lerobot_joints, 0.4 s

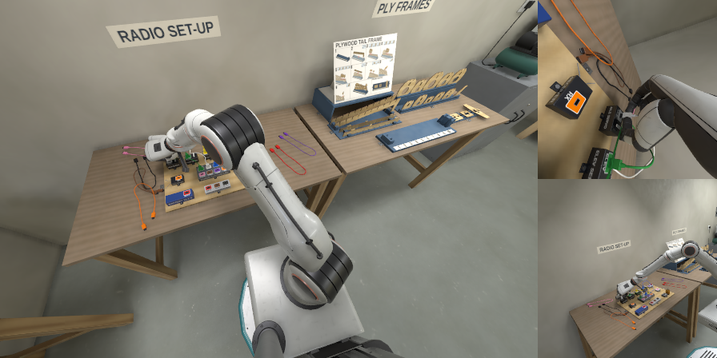R joints -31 42 85 -90 -20 41, 722 473 52, 58 6 -82, 3 100 9, 0, tips 23 53 154, 27 81 155, 9 64 89, -15 61 80, -31 59 72. Torso joints 508. Base. Camera 12 140 714, 57 -15 -81, -25 -97 0
{"j1.pos": -31.5, "j2.pos": 42.2, "j3.pos": 84.9, "j4.pos": -89.6, "j5.pos": -20.4, "j6.pos": 41.1, "grip.pos": 0, "thumb_x.pos": 23.5, "thumb_y.pos": 52.9, "thumb_z.pos": 153.9, "index_x.pos": 26.6, "index_y.pos": 81.1, "index_z.pos": 155.3, "middle_x.pos": 9.4, "middle_y.pos": 64.1, "middle_z.pos": 89.2, "ring_x.pos": -14.6, "ring_y.pos": 60.7, "ring_z.pos": 79.9, "little_x.pos": -31.1, "little_y.pos": 59.3, "little_z.pos": 72.4, "t1.pos": 507.9, "forward.pos": 0.0, "left.pos": 0.0, "turn_left.pos": 0.0}

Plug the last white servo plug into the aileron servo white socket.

{"j1.pos": -30.2, "j2.pos": 42.9, "j3.pos": 85.3, "j4.pos": -85.0, "j5.pos": -26.0, "j6.pos": 32.2, "grip.pos": 0, "thumb_x.pos": 28.0, "thumb_y.pos": 73.7, "thumb_z.pos": 142.2, "index_x.pos": 30.0, "index_y.pos": 61.2, "index_z.pos": 144.2, "middle_x.pos": 9.4, "middle_y.pos": 63.5, "middle_z.pos": 89.5, "ring_x.pos": -14.9, "ring_y.pos": 61.1, "ring_z.pos": 79.7, "little_x.pos": -30.2, "little_y.pos": 58.9, "little_z.pos": 72.7, "t1.pos": 507.6, "forward.pos": 0.0, "left.pos": 0.1, "turn_left.pos": 0.0}
